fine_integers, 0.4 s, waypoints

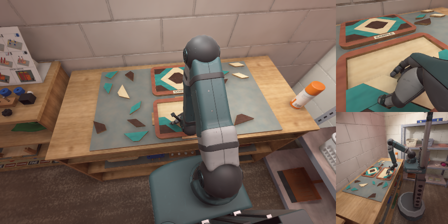R 453 16 41, 34 52 -78, 62 -75 -23, 35, tips 15 13 125, 15 81 125, 6 44 74. Base. Head -13 57. Camera 8 158 855, 53 -12 -84, -22 -98 0
45285,1635,4129,-25032,-7990,-7125,3468,1494,1253,12454,1540,8073,12546,616,4369,7403,0,0,0,-2199,10014

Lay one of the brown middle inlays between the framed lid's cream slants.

46917,-1021,7695,-25512,-8617,-6877,4326,1500,713,12442,1525,8664,12545,617,4349,7364,-1,0,-2,-2190,10004
